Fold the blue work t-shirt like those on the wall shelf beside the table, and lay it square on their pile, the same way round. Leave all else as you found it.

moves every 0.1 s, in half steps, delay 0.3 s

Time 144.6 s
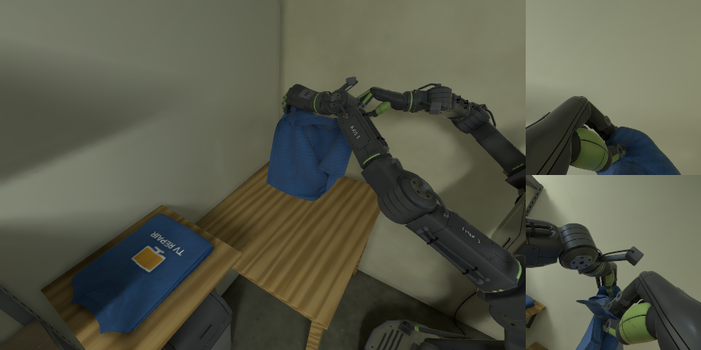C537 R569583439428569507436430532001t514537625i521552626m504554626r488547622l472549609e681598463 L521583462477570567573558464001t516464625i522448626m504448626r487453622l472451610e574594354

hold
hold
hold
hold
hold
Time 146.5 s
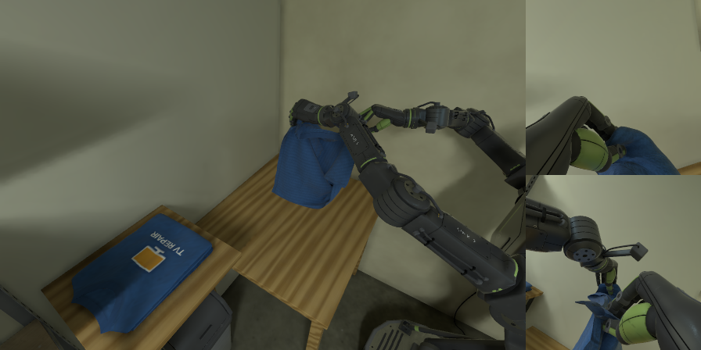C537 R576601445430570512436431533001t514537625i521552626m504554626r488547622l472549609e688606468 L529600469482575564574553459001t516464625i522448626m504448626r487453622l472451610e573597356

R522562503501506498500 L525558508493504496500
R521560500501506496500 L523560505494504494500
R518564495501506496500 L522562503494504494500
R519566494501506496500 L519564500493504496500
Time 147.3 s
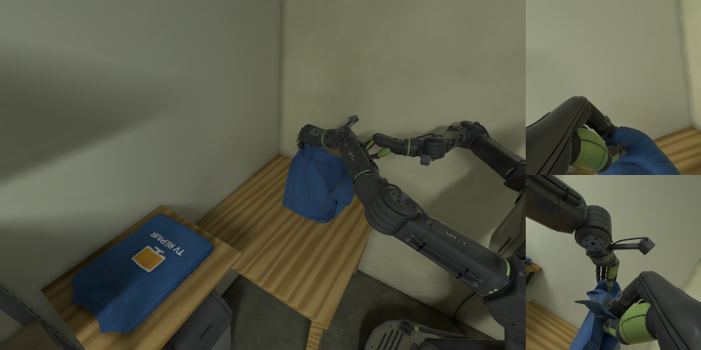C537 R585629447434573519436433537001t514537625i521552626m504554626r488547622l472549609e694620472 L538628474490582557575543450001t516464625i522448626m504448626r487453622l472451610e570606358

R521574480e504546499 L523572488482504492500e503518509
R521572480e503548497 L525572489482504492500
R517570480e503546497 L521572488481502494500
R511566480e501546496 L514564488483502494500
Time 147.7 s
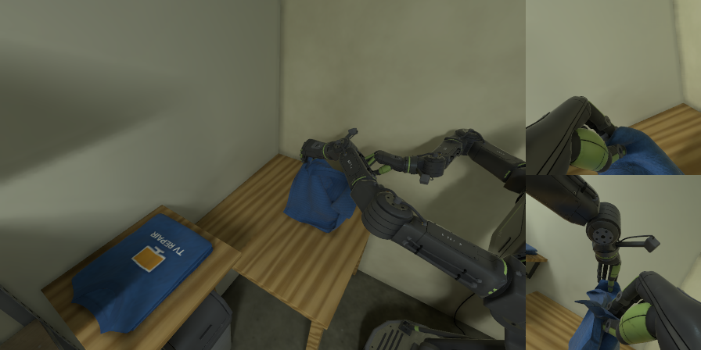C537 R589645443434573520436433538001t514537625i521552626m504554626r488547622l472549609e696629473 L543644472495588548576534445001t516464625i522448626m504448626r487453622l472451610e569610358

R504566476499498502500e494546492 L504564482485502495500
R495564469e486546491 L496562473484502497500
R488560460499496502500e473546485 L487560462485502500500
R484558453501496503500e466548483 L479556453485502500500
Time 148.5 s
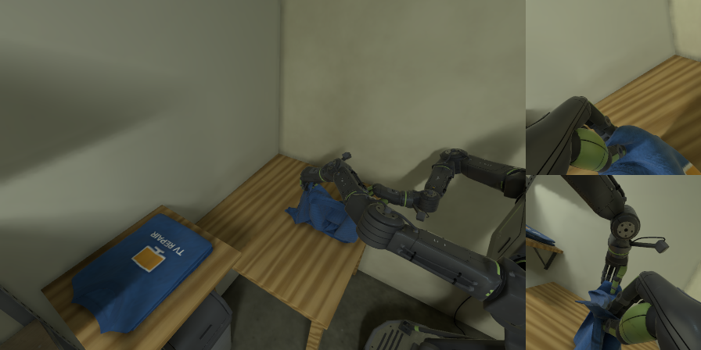C537 R589674431432571518437431536001t514537625i521552626m504554626r488547622l472549609e692649469 L543674462502597524576515436001t516465625i522448626m504449625r487453622l472451610e567620358

R470552442499496502500e455544462 L468552443485502500500
R472548445499496502500e460540462 L470548448485502500500
R474548450501496503500e466536462 L474550452486502498500
R477548455501496503500e470532463 L472550455490502497500
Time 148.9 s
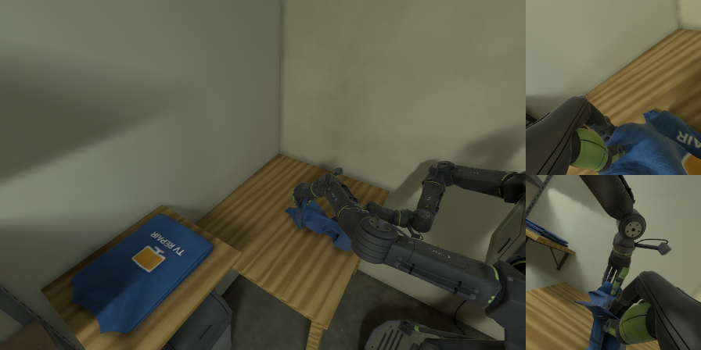C537 R583685420431570516437430534001t514537625i521552626m504554626r488547622l472549609e681660462 L537685450503599515575508434001t516465625i522448626m504449625r487453622l472451610e563624351

R476548457501496503500e472530464 L474548458492502498500
R476548457502494501500e474530462 L474548456492500498500
R476542457502494501500e474526462 L477544459495500496500
R477540459501496503500e474524462 L477542461495500496500
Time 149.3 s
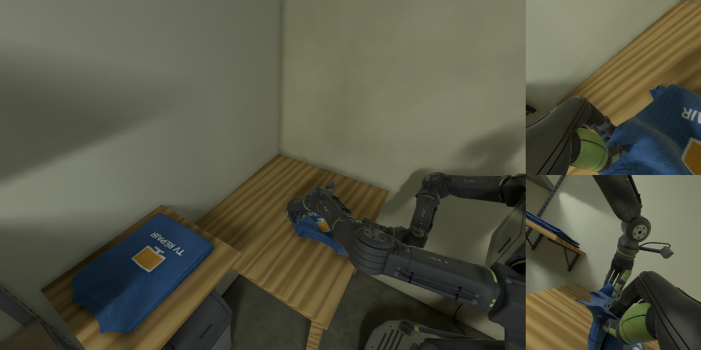C537 R576698408429569514437429531001t514537625i521552626m504554626r488547622l472549609e673668454 L529698438505600505574500433001t516465625i522448626m504449625r487453622l472451610e560628347

R477542459499496502500e475522460 L477542461492500498500
R477540461499496502500 L479540462494500498500
R479536462502496501500 L478540464494500498500
R481534462502496501500 L478538464494500498500
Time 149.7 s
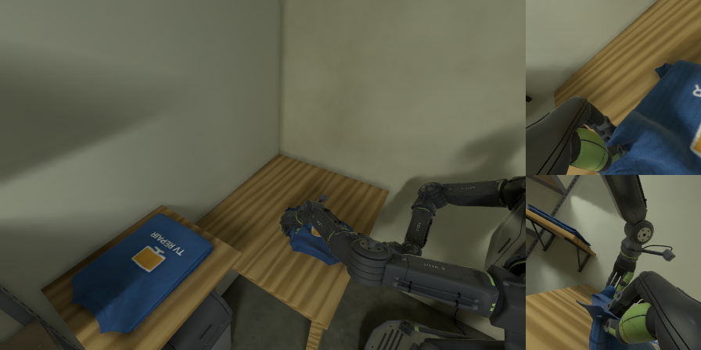C537 R570707400428568513437428528001t514537625i521552626m504554626r488547622l472549609e668675445 L524708430507600501574495433001t516465625i522448626m504449625r487453622l472451610e559634343

R480534464501496503500 L479534466494500498500
R479532466501496503500e479512462 L481534467494500498500
R481530467502496501500 L483532469496500499500
R483526469500496500500 L483530469496500499500
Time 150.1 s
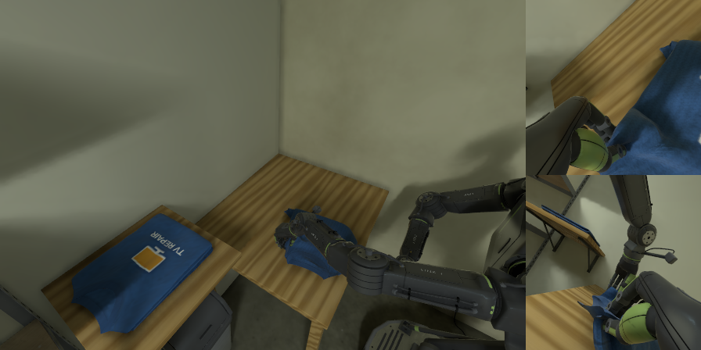C537 R564717390427567511436427525001t514537625i521552626m504554626r488547622l472549609e663679436 L518718421509599496574490433001t516465625i521448626m504449625r487453622l472451610e559639340

R492514480e498514474 L489516482
L500502494498500499500
R504498501
hold
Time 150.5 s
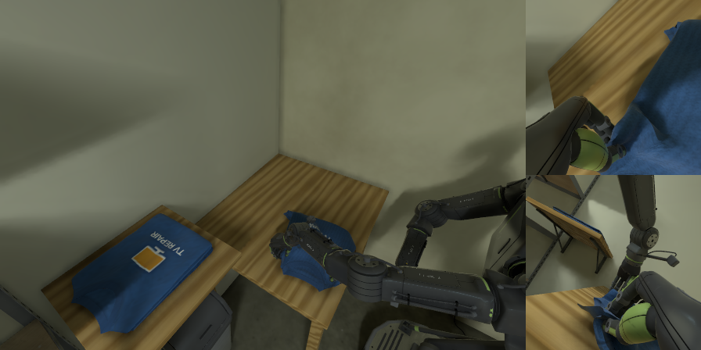C537 R560723383426567509436427523001t514537625i521552626m504554626r488547622l472549609e659682427 L513725414511599493574487433001t516465625i521448626m504449625r487453622l472451610e559644339

hold
hold
L502498501
R501496503 L503496503
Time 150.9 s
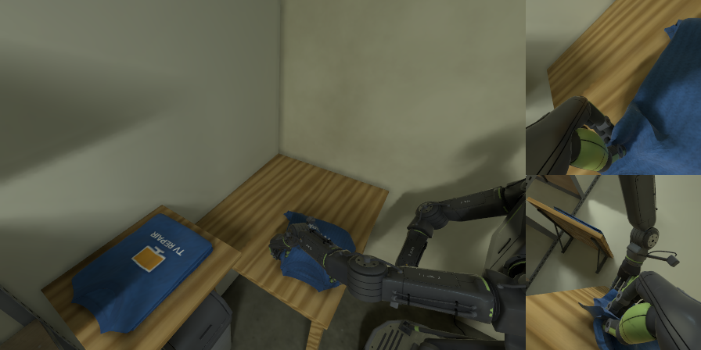C537 R560724383426567509436427523001t514537625i521552626m504554626r488547622l472549609e660683426 L513725414511599492573487433001t516465625i522448626m504449625r487453622l472451610e559644339

hold
hold
hold
hold
hold
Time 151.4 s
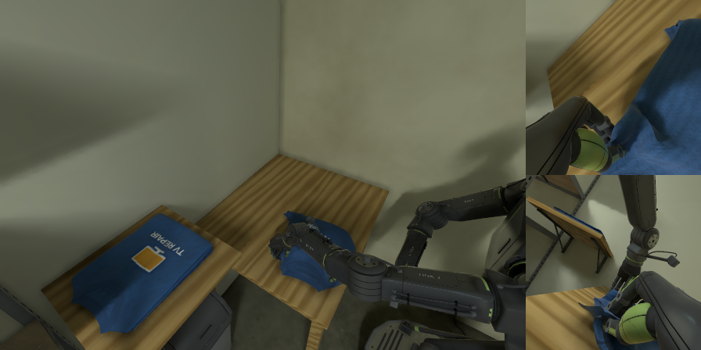C537 R559723384426567509436427523001t514537625i521552626m504554626r488547622l472549609e660683426 L513725415511599492573487433001t516465625i522448626m504449625r487453622l472451610e559644340

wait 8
L502498501t502468486i498519492m500509496r500499500
L499496502501500503500t501480492i499509496m500501498r499492501l499495500
L499496502t499500498i500492500m500490500r499482501l498484501
L499496502501498503500t499513499i501482500m501484500r500474501l499477501
L499496502t499516500i500480499m500480500r500483499l500483500
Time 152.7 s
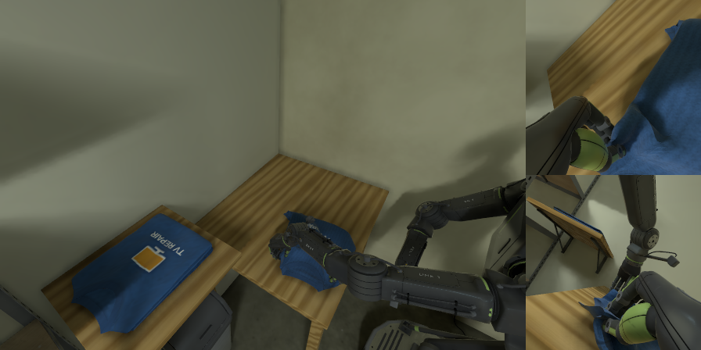C537 R559723384426567509436427523001t514537625i521552626m504554626r488547622l472549609e660683426 L513725415511599492574487433001t516465625i520448626m504449625r487453622l472451610e559645340

L499496502501500503500t500515501i500484499m500487500r501490499l501492499
L499496504501500503500t500506500i500493499l502495499
L499496504501500503500t500501500i500499500
L499496502501498503500t500499500
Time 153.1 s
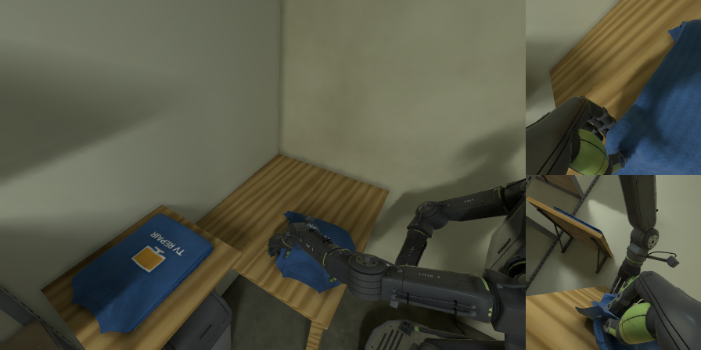C537 R559723384426567509436427523001t514537625i521552626m504554626r488547622l472549609e660683426 L512725415509599493574489434030t515476624i521431626m504431625r487429622l471430610e559645340

L500496500501498503500
L499496502501500503500
L499494502501500503500
L499492504503498503500
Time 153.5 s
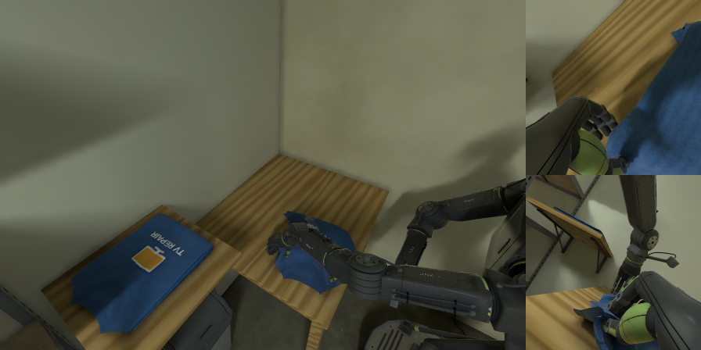C537 R559723384426567509436427523001t514537625i521552626m504554626r488547622l472549609e660683426 L511725416508600495575491434037t515479625i521428626m504427625r487427622l473426610e560645341

L497488503503498505500
L497486503503498505500
L494486504503498505500
L494486504503498505500
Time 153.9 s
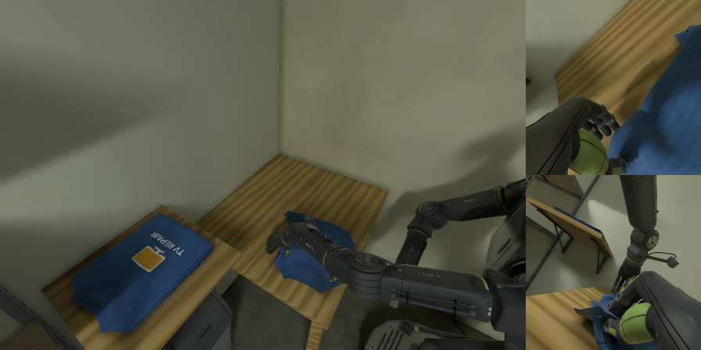C537 R559723384426567509436427523001t514537625i521552626m504554626r488547622l472549609e660683426 L510724417506600496575493435036t515479625i521428626m504427625r487427622l473426610e560645341

L497486503504498506500
L497486503504496506500
L497486503503496505500e502490507
hold
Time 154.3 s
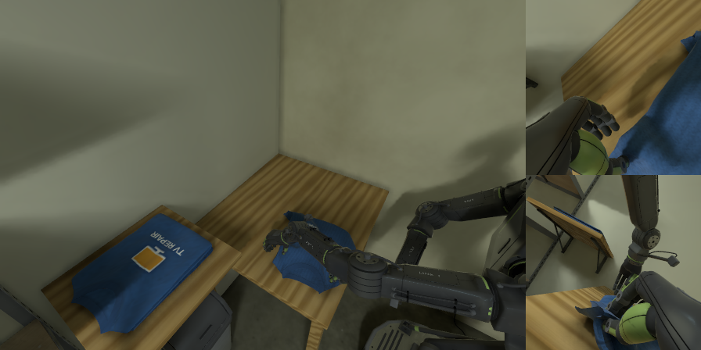C537 R559723384426567509436427523001t514537625i521552626m504554626r488547622l472549609e660683426 L508722418502600498576497436036t515479625i521428626m504427625r487427622l473426610e560644341

L502494501
L503498499
hold
hold
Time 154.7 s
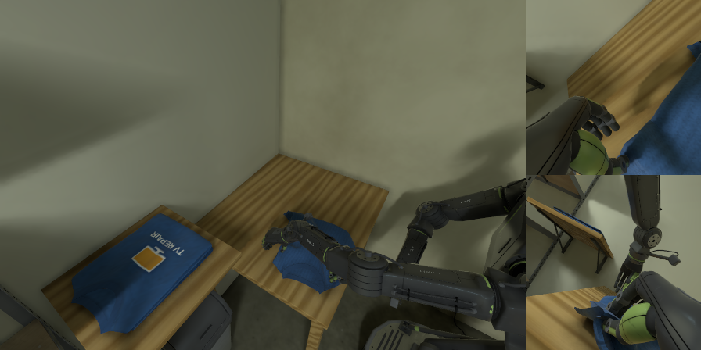C537 R559723384426567509436427523001t514537625i521552626m504554626r488547622l472549609e660683426 L507720419500600500578500437036t515479625i521428626m504427625r487427622l473426610e559642341

L502504492
L503510484499498502500
L502512480499496502500
L502512482500496500500
L502512486500496500500
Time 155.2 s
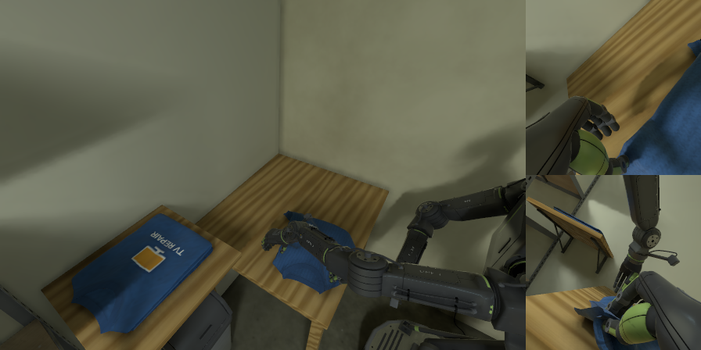C537 R559723384426567509436427523001t514537625i521552626m504554626r488547622l472549609e660683426 L506721418500600500578500437036t515479625i521428626m504427625r487427622l473426610e559642341

L505510491
L503506497
L503502499
hold
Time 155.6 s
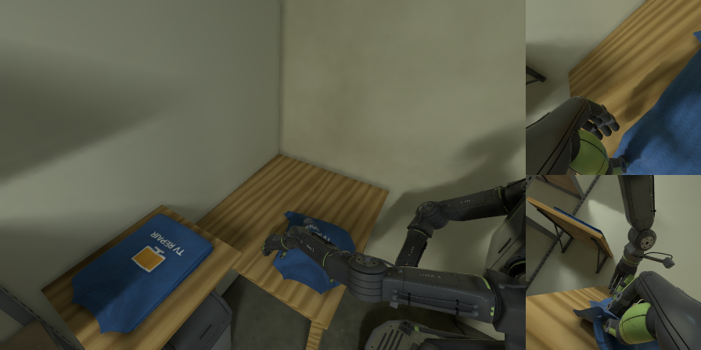C537 R559723383426567509436427523001t514537625i521552626m504554626r488547622l472549609e660683426 L506725414499600500580501439036t515479625i521428626m504427625r487427622l473426610e559643338

hold
hold
L505496497t500494500i500506500m500505500r500506500l500503500
L508496496
L508496496t500494500i500506500m500505500r500506500l500503500
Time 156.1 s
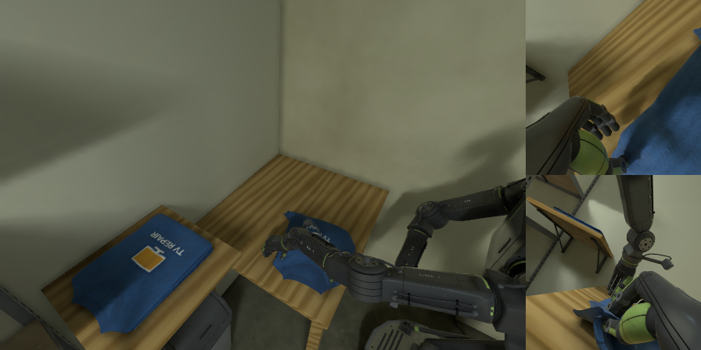C537 R559723384426567509436427523001t514537625i521552626m504554626r488547622l472549609e660683426 L506726414499600500580501439036t515479625i521428626m504427625r487427622l473426610e559644338

L508496496t500495500i500506500m500505500r500506500l500504500
L508498496t500495500i500506500m500505500r500506500l500505500
L508498496t500495500i500506500m500505500r500506500
L508496494t500495500i500506500m500505500r500506500l500506500
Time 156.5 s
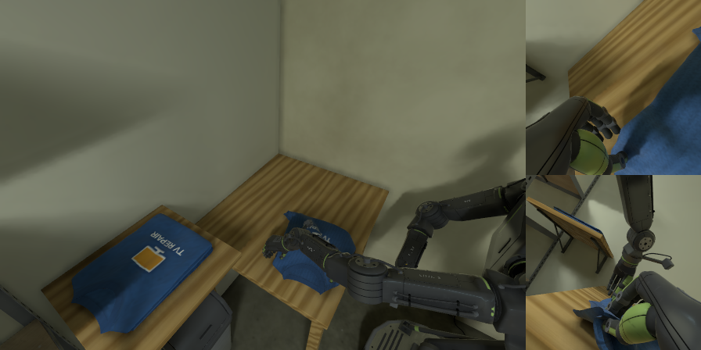C537 R559723384426567509436427523001t514537625i521552626m504554626r488547622l472549609e660683426 L507726414499600500580501439025t515473625i521434626m504433625r487433622l473429610e558644338

L508496494t500495500i500506500m500505500r500506500l500506500
L509496497t500495500i500506500m500505500r500506500l500506500
L509498497t500495500i500507500m500505500r500506500l500506499
L508498496t500494500i500507499m500505500r500506500l500506499
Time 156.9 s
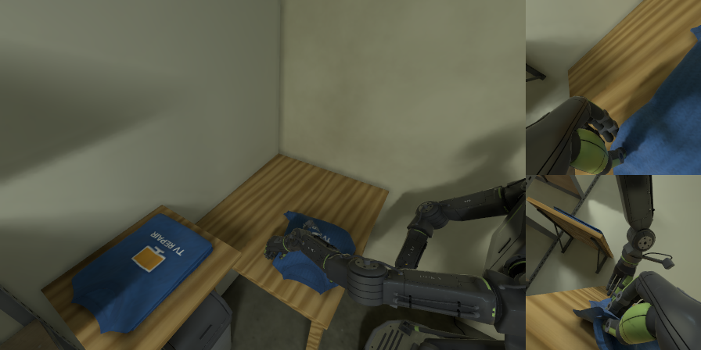C537 R559723384426567509436427523001t514537625i521552626m504554626r488547622l472549609e660683426 L508726413499600500580501439012t515467625i521441626m504439625r487441622l473435610e558643336

L508498496t500494500i500508498m500505500r500506499l500506500
Lt500493499m500506500r500506499
Lt500492499m500506500l500505500
Lt500495498i499503499m500506499l500506500
